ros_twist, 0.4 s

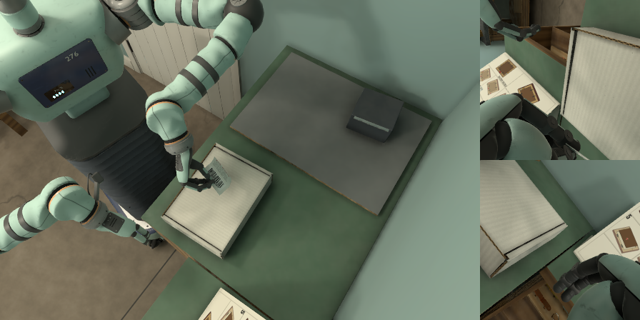R 469 -105 87, 0 0 -100, 91 42 0, 47, tips 13 10 104, 18 69 105, 4 69 105. L 512 111 159, 54 49 -69, -38 87 32, 0, tips 13 -38 103, 21 -40 105, 4 -37 103. Base. Camera 826 -3 925, -36 24 -90, 64 77 -5

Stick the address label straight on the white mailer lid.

right_twist: {linear: {x: 0.000, y: 0.000, z: 0.000}, angular: {x: 0.00, y: 0.00, z: 0.00}}
right_gripper: {position: 0.047}
right_thumb: {thumb_x: 0.000, thumb_y: 0.000, thumb_z: 0.000}
right_index: {index_x: 0.000, index_y: 0.000, index_z: 0.000}
right_middle: {middle_x: 0.000, middle_y: 0.000, middle_z: 0.000}
left_twist: {linear: {x: -0.002, y: -0.003, z: -0.021}, angular: {x: 0.00, y: 0.00, z: 0.00}}
left_gripper: {position: 0.000}
left_thumb: {thumb_x: -0.002, thumb_y: -0.003, thumb_z: -0.001}
left_index: {index_x: 0.000, index_y: 0.000, index_z: 0.000}
left_middle: {middle_x: 0.000, middle_y: 0.000, middle_z: 0.000}
cmd_vel: {linear: {x: 0.000, y: 0.000}, angular: {z: 0.000}}
